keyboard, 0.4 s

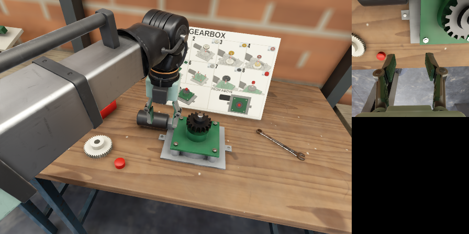R -11 365 385, 0 100 0, 99 0 -16, 54. Base. Camera 512, 4 68 74, 100 -6 0

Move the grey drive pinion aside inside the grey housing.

> d74 r7 w30
